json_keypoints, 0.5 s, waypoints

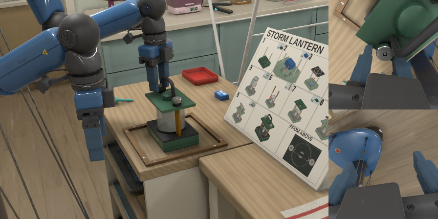R 312 -334 160, 1 0 -100, 0 -100 0, 94. L 467 9 144, 0 0 -100, -71 -70 0, 35. Base. Camera 404 -1068 539, 6 91 -40, 99 -10 -8
{"right": {"points": [310.7, -333.4, 280.2, 311.8, -276.9, 160.0, 312.1, -390.9, 160.5]}, "left": {"points": [466.5, 9.0, 263.6, 447.2, -10.4, 143.6, 486.4, 28.4, 143.7]}, "base": [0.0, 0.0, 0.000]}

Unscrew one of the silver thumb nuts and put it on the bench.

{"left": {"points": [476.2, 10.8, 263.7, 450.6, 21.0, 143.7, 501.6, -0.1, 143.7]}, "base": [0.0, -0.1, 0.000]}
